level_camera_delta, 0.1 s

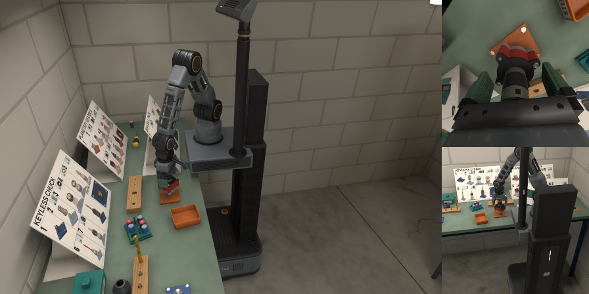R -227 810 1016, 0 100 0, -21 0 -98, 91. Base. Camera 915, 1 54 84, 100 -1 0

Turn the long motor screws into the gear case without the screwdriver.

R500500500500500500500
